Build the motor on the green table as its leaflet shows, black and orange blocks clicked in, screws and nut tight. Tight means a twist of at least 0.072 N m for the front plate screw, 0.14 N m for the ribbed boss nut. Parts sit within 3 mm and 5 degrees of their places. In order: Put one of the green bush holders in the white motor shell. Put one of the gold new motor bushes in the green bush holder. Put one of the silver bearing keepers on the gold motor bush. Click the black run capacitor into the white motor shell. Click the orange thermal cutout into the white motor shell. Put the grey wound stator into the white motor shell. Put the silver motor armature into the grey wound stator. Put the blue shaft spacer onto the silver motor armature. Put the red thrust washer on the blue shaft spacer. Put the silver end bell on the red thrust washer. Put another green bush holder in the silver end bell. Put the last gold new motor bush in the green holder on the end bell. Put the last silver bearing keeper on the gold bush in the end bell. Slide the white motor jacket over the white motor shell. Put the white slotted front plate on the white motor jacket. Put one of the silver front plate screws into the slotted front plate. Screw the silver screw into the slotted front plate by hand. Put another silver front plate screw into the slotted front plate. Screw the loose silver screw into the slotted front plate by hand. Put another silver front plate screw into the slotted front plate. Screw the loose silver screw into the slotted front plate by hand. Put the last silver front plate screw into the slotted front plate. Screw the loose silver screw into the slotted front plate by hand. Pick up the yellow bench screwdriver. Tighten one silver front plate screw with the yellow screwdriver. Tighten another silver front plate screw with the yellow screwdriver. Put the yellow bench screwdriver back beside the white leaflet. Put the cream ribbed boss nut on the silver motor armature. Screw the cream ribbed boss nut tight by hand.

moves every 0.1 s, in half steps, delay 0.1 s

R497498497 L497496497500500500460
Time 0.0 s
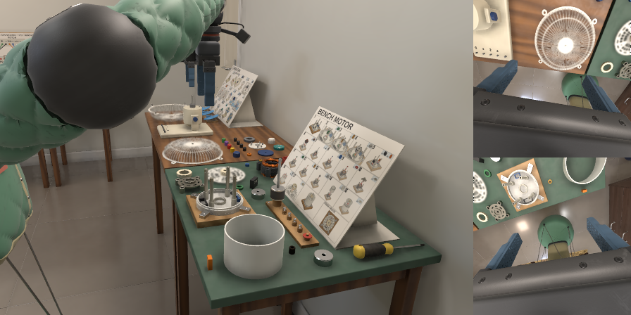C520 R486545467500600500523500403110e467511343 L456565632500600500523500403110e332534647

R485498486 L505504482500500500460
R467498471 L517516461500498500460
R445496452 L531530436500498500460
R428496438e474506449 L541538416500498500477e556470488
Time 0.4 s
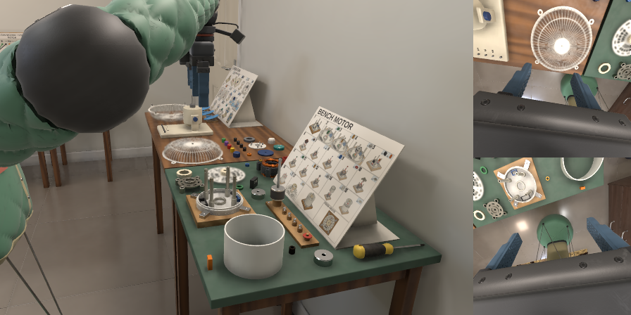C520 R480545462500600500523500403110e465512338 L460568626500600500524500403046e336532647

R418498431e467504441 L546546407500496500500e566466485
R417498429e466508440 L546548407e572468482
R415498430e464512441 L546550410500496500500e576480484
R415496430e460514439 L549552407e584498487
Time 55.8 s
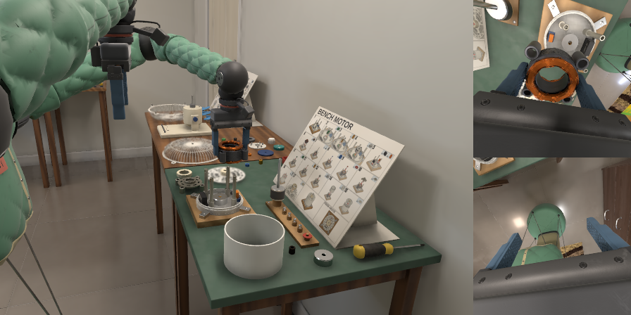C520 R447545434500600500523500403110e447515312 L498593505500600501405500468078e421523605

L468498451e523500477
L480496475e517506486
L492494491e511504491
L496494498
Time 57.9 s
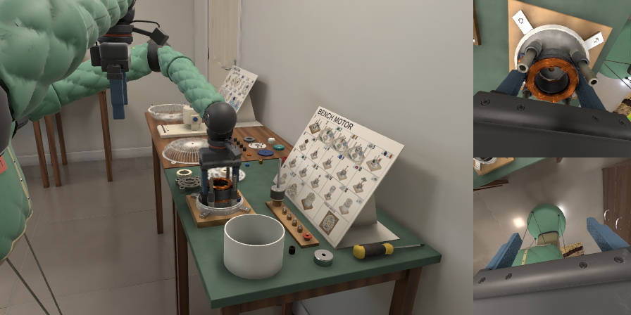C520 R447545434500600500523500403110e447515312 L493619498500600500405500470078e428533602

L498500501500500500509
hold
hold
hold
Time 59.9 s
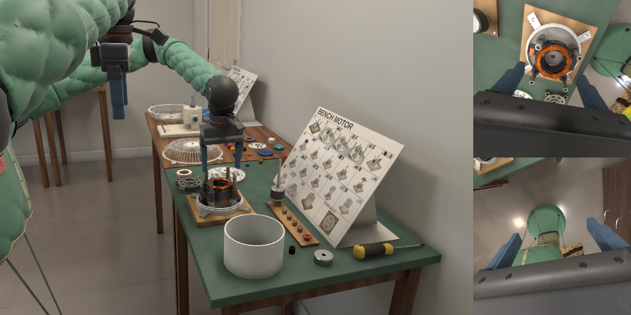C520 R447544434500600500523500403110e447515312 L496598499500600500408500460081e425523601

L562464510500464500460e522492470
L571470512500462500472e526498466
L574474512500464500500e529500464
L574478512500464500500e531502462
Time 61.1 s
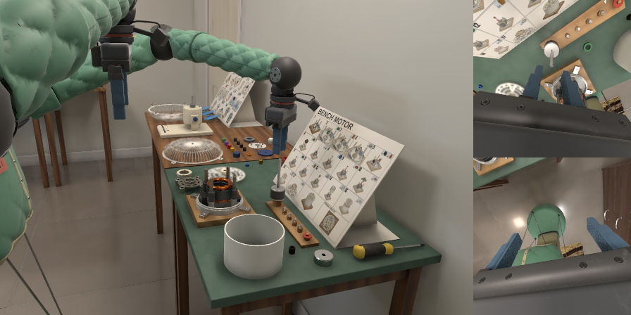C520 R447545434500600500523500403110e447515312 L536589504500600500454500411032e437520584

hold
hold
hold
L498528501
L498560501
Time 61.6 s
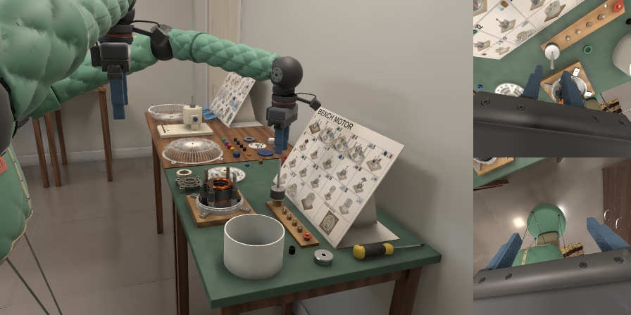C520 R447545434500600500523500403110e447515312 L536589504500600500454500411032e437521584

L497580503e522546494
L496576501e521538490
L494574500500500500500
L497570500
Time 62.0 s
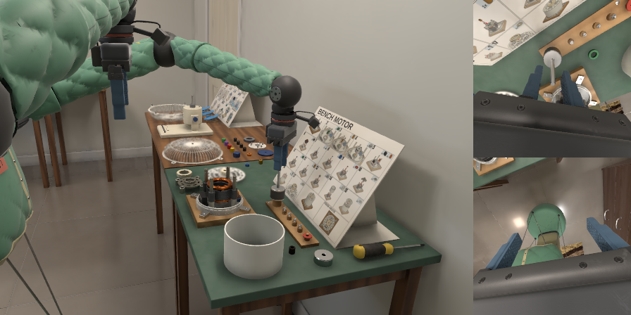C520 R447545434500600500523500403110e447515312 L536605504500600500454500411032e440528584

L498548501
L498520501
hold
L496496501
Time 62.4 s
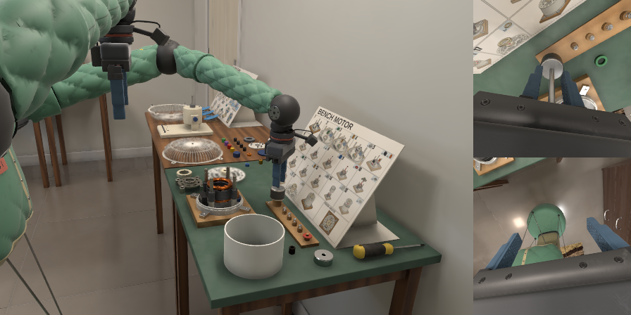C520 R447545434500600500523500403110e447515312 L536614504500600500454500411032e441532584

L496496501500500500468
hold
L498498501
hold
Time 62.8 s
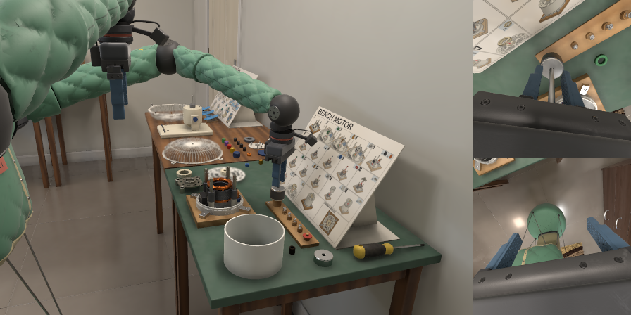C520 R447545434500600500523500403110e447515312 L536614504500600500454500411017e441532584

hold
hold
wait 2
L498470501
L498444501e501482489
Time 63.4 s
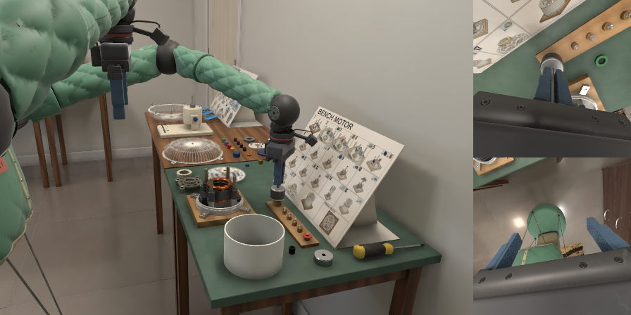C520 R447545434500600500523500403110e447515312 L536613504500600500454500411008e441532584

L498424501e498472489
L494424500500498500500e498476489
L483420499500486500500e492470494
L469420498500472500500
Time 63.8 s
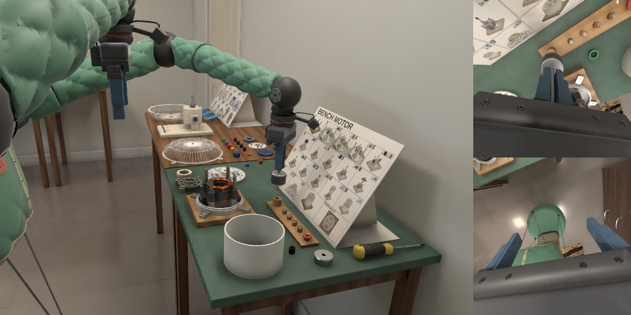C520 R447545434500600500523500403110e447515312 L535598504500600500458500409008e438524584

L446430496500464500500
L430442492500464500500
L421446492500464500500e468460518
L420450490500464500500e468460515
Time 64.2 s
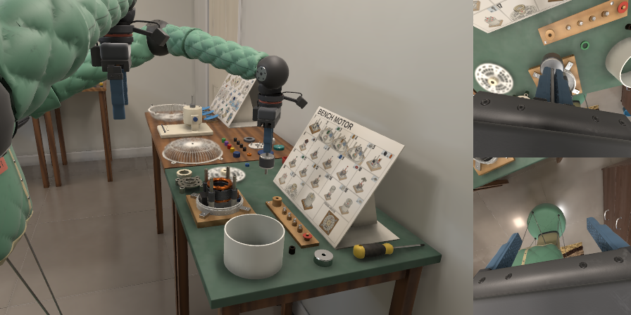C520 R447545434500600500523500403110e447515312 L523586502500600500482500402008e430514589

L417458490500464500500e468464518
L414468490500464500500e468470518
L411480490500464500500e468472518
L410492491498462501500e470478518
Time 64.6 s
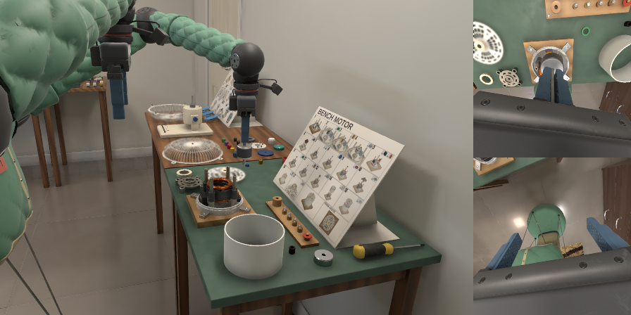C520 R447545434500600500523500403110e447515312 L505580500501600501508500400008e421505594

L423516490498464501500e482488513
L441540493500466500500e495502507
L465558496500478500500e510518502
L487554501e518526500
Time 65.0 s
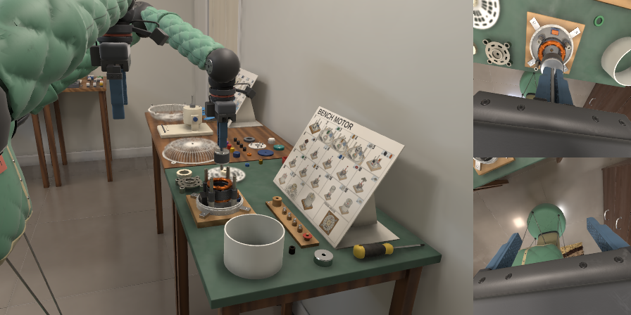C520 R447545434500600500523500403110e447515312 L493587498501600500530500405008e418504596

L496542501e520526499
L498520501e516518497
L496504501500500500500e512510495
Le509508495
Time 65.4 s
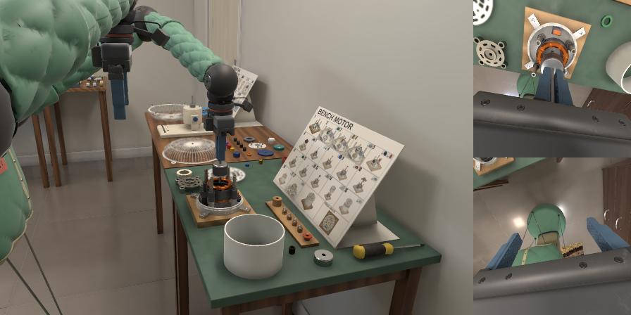C520 R447545434500600500523500403110e447515312 L493594498500600500531500405008e420506597

hold
L498496501
hold
hold
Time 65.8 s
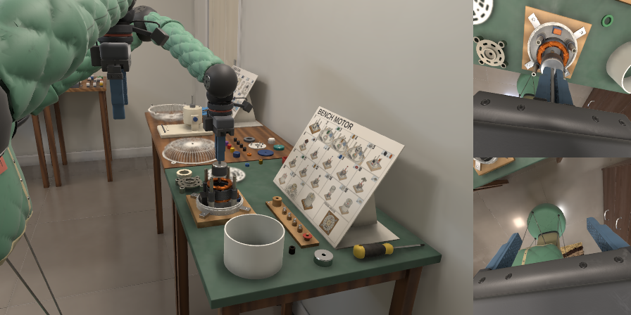C520 R447545434500600500523500403110e447515312 L493594498500600500531500405008e420506596

hold
L498496501
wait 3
L497514503
L497532503
L498540501
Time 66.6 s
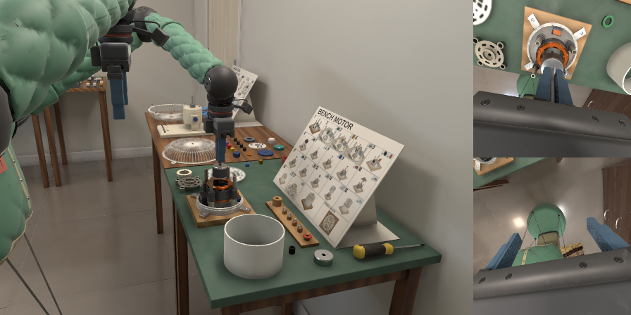C520 R447545434500600500523500403110e447515312 L493597498500600500531500405008e421508597

L498534501e519520494
L496526501e516516494
L496518501e514516495
L496522501e514520495
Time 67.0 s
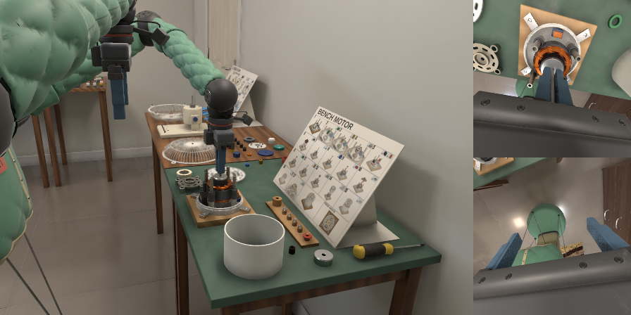C520 R447545434500600500523500403110e447515312 L493604498500600500531500405008e423510596

L498528501e516520494
L498526501
L498516501
hold
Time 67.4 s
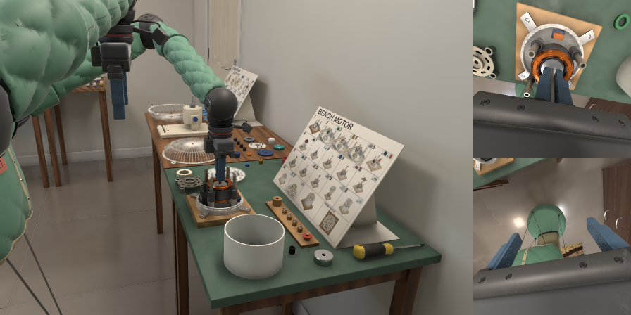C520 R447545434500600500523500403110e447515312 L494610498500600500531500405008e424513596

hold
L497500503500500500516
hold
hold
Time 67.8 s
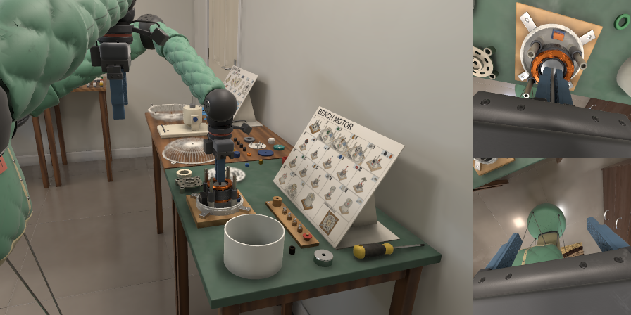C520 R447545434500600500523500403110e447515312 L493610498500600500531500405015e424513596

hold
hold
hold
hold
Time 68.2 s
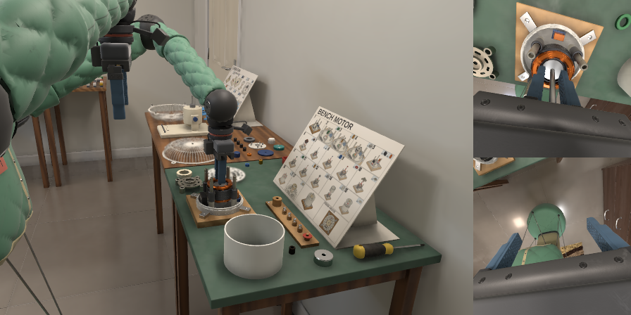C520 R447545434500600500523500403110e447515312 L493610498500600500531500405024e424513596

L497498500
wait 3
L497458503
L497418503e486476499
L498398501e482466497
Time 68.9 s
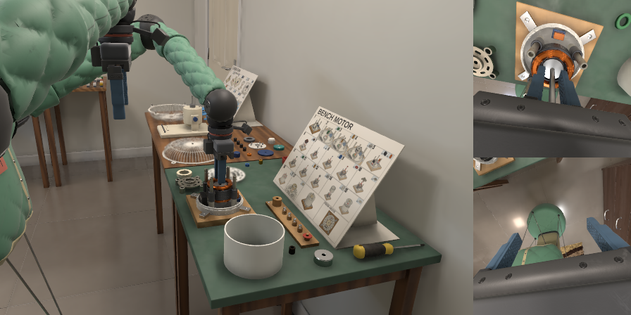C520 R447545434500600500523500403110e447515312 L494605499500600500531500405024e422510596

L498404504e483470499
L505416530e476482513
L514436562498500501508e471498528
L521476591e472518543
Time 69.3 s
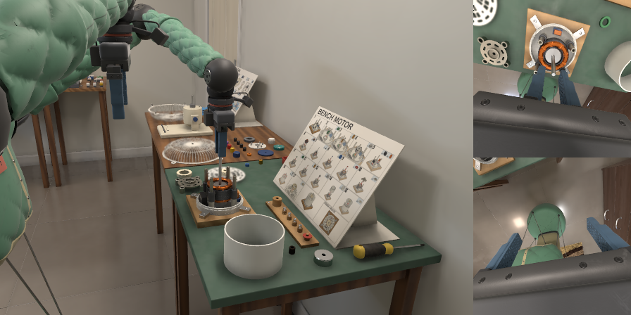C520 R447545434500600500523500403110e447515312 L494587502500600500531500405024e415504600

L524510604e477532547
L525534608e481542545
L523544605e484546543
L523546605e484546540
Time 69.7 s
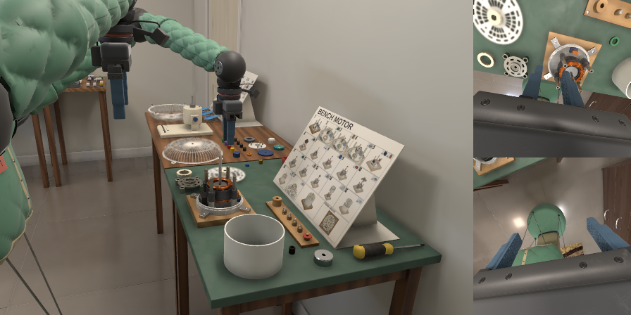C520 R447545434500600500523500403110e447515312 L500590523499600499531500405032e409511610

L524544604e486544536
L525546605e488548535
L525546605e489546530
L523546602502500499500e491542526
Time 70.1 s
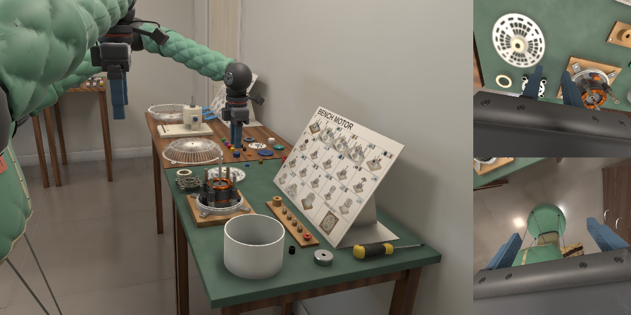C520 R447545434500600500523500403110e447515312 L505600544500600499531499405032e404519618

L524546607e494544524
L524544604e494542521
L523544602e497542518
L524546604e500542516
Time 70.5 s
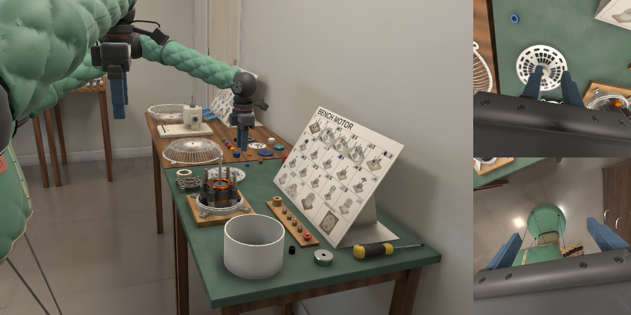C520 R447545435500600500523500403110e447515312 L510610566500600500531500405032e400527624

L524546601e505540512
L518554582e511540506
L513554558e517538501
L506546532e519532497
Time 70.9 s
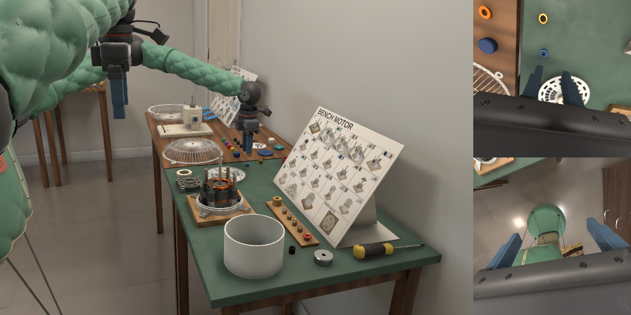C520 R447545435500600500523500403110e447515312 L515621585500600500531500405032e400534627

L502528511e517524496
L500510500e518514493
Le515506493
hold
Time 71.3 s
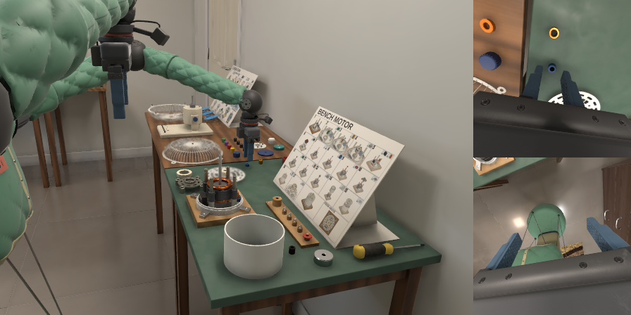C520 R447545435500600500523500403110e447515312 L516627588500600500531500405032e400536627

hold
hold
hold
L497496497
hold
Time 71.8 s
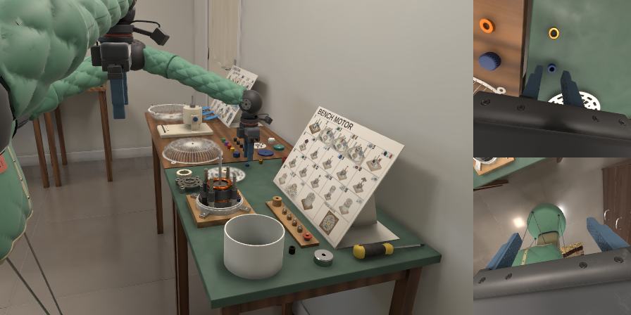C520 R447545435500600500523500403110e447515312 L516626588500600500531500405032e400536627

hold
L499496498
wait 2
L496518498
L494536500
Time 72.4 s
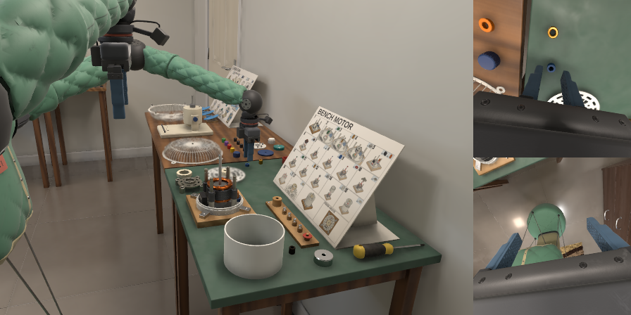C520 R447545435500600500523500403110e447515312 L516628587500600500531500405032e400536627

L494532500
L497514500
hold
hold
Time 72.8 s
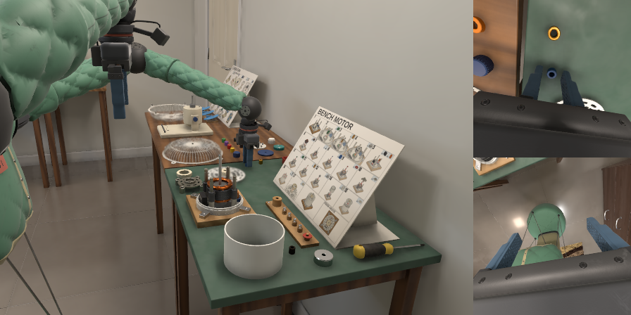C520 R447545435500600500523500403110e447515312 L516632587500600500531500405032e401539628

L499496498500500500468
hold
hold
hold
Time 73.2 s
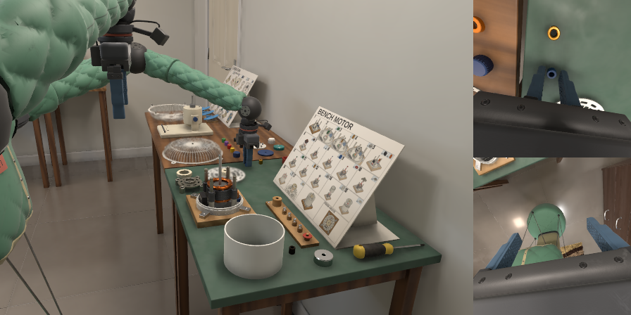C520 R447545435500600500523500403110e447515312 L516632587500600500531500405014e401539627

hold
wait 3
L497478500
L497454497e506486492
L494424481e504470489
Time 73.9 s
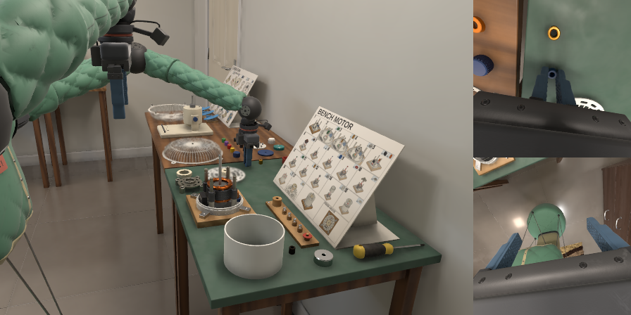C520 R447545435500600500523500403110e447515312 L516630587500600500531500405014e400537628

L488410462e504462486
L482416434
L476434412
L474450400e523472475
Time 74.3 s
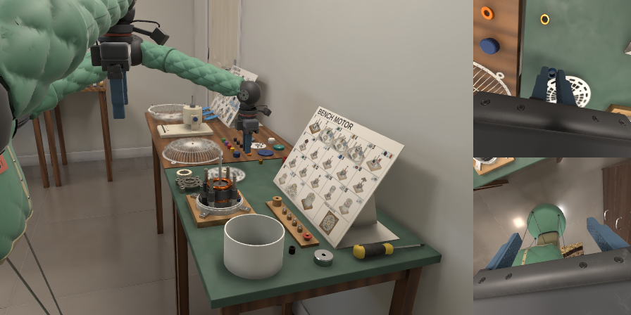C520 R447544435500600500523500403110e447515312 L513614578500600500531500405014e399529626

L473450396e529470469
L473452396e529472469
L473452399e529470467
L473452396e532470464
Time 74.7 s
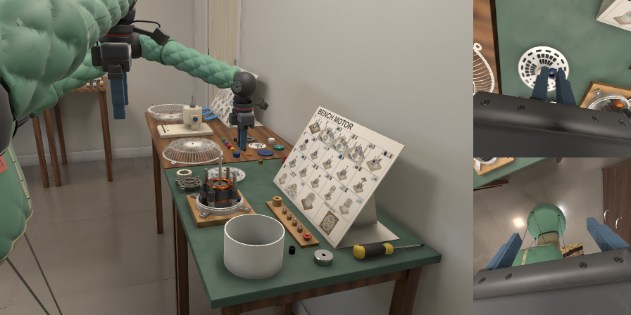C520 R447545434500600500523500403110e447515312 L508605557500600500531500405014e402521620

L472452397e534472463
L472454397e534472460
L472454397e536470456
L473452396e536470453
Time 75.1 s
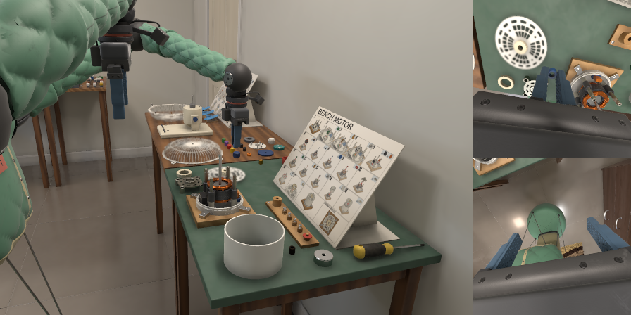C520 R447545434500600500523500403110e447515312 L503595535500600500531500405014e407513613

L473452396e537470452
L472454397e536470447
L473454399e536468444
L474466406
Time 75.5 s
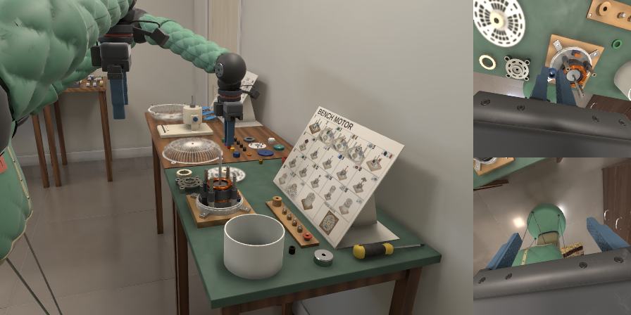C520 R447545434500600500523500403110e447515312 L497586514500600500531500405014e413505603

L477476419
L483488441
L490494467
L495496488
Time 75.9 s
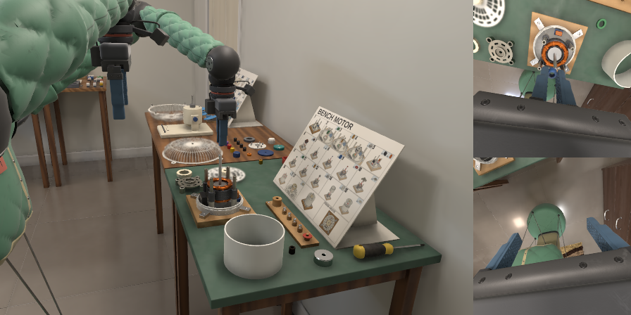C520 R447545434500600500523500403110e447515312 L494582499500600500531500405014e417502596

L496496498
hold
hold
hold
